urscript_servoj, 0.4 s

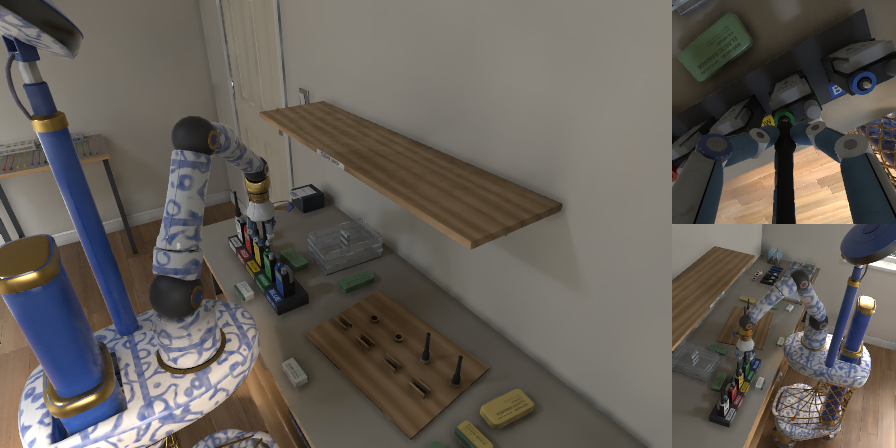R joints -42 25 2 106 -1 49 -167, 386 303 181, 1 0 -100, -85 -52 -1, 13, tips 0 -13 146, 13 7 146, -13 7 146. Torso joints 526. Base. Camera -4 -787 915, 44 73 -51, 85 -53 -2
servoj([-0.7309, 0.4337, 0.0268, 1.8504, -0.0219, 0.8490, -2.9199])
rq_move(232)
set_thumb([0.000, -0.013, 0.146])
set_index([0.013, 0.007, 0.146])
set_middle([-0.013, 0.007, 0.146])
set_torso([0.526])
set_base([0.000, 0.000, 0.0000])

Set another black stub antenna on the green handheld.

servoj([-0.7284, 0.4500, 0.0285, 1.8562, -0.0239, 0.8266, -2.9190])
rq_move(254)
set_thumb([0.000, -0.001, 0.140])
set_index([-0.004, -0.001, 0.137])
set_middle([0.004, -0.002, 0.136])
